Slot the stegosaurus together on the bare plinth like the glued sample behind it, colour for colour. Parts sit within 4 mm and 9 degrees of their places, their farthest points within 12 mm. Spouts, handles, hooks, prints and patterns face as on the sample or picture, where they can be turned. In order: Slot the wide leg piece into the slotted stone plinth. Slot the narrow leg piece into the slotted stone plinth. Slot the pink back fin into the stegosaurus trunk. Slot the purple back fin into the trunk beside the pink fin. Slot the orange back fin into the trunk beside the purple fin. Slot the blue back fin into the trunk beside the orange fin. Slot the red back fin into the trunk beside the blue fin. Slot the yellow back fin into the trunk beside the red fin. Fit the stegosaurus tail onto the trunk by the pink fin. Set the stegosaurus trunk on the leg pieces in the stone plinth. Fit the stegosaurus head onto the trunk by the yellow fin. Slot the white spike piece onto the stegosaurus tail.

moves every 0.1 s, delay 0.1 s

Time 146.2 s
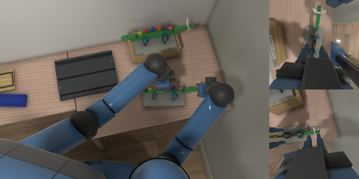C572 R569791348497590543600499508020e528779270 L534797352529596501501501400040e457749299

hold
hold
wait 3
R499499499
hold
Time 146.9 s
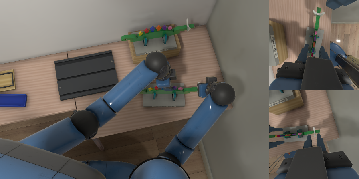C572 R569790348497590543600500508020e528779270 L535796352529596501501501400040e457749300

hold
R500500500
hold
hold
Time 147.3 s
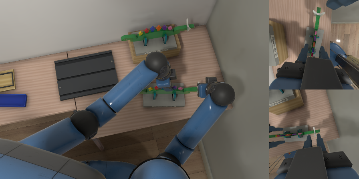C572 R568790348497590543600500508020e528779269 L535796352529596501501501400040e457749300

hold
hold
hold
hold
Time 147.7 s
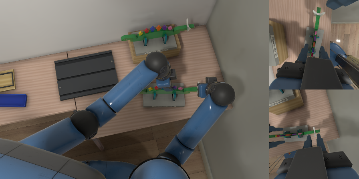C572 R569790348497590543600500508020e528779269 L535796352529596501501501400040e457749300

done
